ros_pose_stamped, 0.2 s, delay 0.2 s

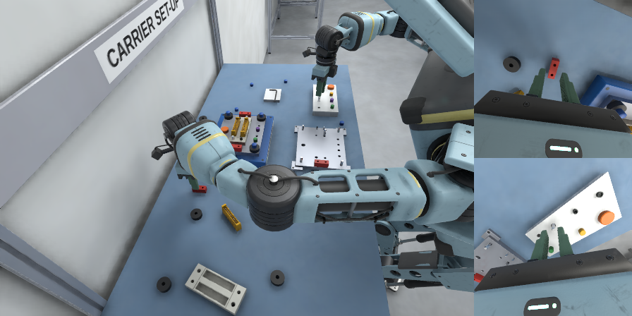R 506 -216 70, 1 0 -100, 0 -100 0, 20. L 642 384 51, 0 0 -100, 46 -89 0, 30. Base. Camera 195 707 670, 46 -53 -71, -81 -58 -9
right_pose: {position: {x: 0.5061, y: -0.2158, z: 0.0704}, orientation: {x: -1.000, y: 0.000, z: -0.003, w: 0.002}}
right_gripper: {position: 0.0195}
left_pose: {position: {x: 0.6421, y: 0.3844, z: 0.0510}, orientation: {x: 0.972, y: 0.236, z: 0.001, w: 0.000}}
left_gripper: {position: 0.0298}
base: {forward: 0.0000, left: 0.0000, turn_left: 0.000}

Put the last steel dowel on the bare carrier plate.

right_pose: {position: {x: 0.5067, y: -0.2167, z: 0.0530}, orientation: {x: -1.000, y: 0.000, z: -0.003, w: 0.002}}
left_pose: {position: {x: 0.6421, y: 0.3845, z: 0.0510}, orientation: {x: 0.972, y: 0.236, z: 0.002, w: 0.000}}
